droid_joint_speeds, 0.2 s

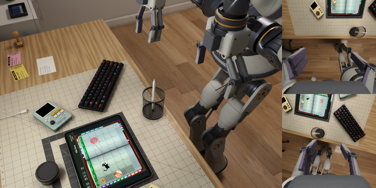R joints 150 24 87 95 119 91 -120, 394 -42 1030, 19 11 -98, 22 -97 -6, 70. L joints 170 47 64 86 -53 -112 37, 371 287 1082, 0 0 -100, 0 -100 0, 120. Torso joints 388. Camera 732 639 1498, -30 -64 -71, -91 42 0

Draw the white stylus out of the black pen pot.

[-0.06, 0.21, 0.11, 0.61, -0.34, -0.50, -0.08, 0.59, 0.00, 0.00, 0.00, 0.00, 0.00, 0.00, 0.00, 0.00, 0.000]
